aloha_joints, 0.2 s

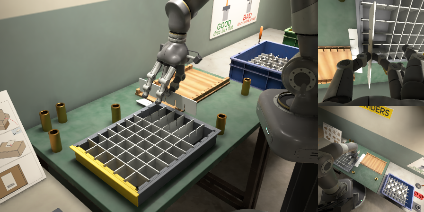R joints 33 9 9 126 -4 50 -96, 453 -139 1002, 9 11 -99, 61 78 14, 0, tips 0 -11 175, 30 94 176, 0 9 177, -30 94 176. Torso joints 767. Base. Camera 433 822 1501, 5 -86 -51, -100 -7 2
[0.581, 0.164, 0.160, 2.201, -0.066, 0.870, -1.675, 0.00, 0.000, -0.011, 0.175, 0.030, 0.094, 0.176, 0.000, 0.009, 0.177, -0.030, 0.094, 0.176, 0.767, 0.000, 0.000, 0.000]

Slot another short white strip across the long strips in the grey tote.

[0.521, 0.114, 0.197, 2.268, -0.040, 0.852, -1.588, 0.00, 0.000, 0.010, 0.164, 0.030, 0.094, 0.176, 0.000, -0.024, 0.158, -0.030, 0.095, 0.176, 0.767, 0.000, 0.000, 0.000]
